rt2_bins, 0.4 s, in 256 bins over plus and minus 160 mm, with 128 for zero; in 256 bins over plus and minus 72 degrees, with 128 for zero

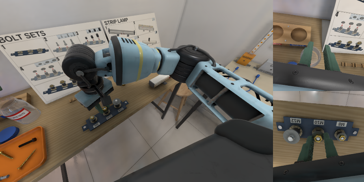R 463 32 850, 0 0 -100, -58 81 0, 24. L 559 338 975, 74 12 -66, 17 -99 0, 25. Base. Head -20 48. Camera 226 -27 1180, 63 -23 -74, -34 -94 0

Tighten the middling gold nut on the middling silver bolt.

0 128 128 128 128 128 130 254 128 128 128 128 128 128 197 128 128 128 128 128
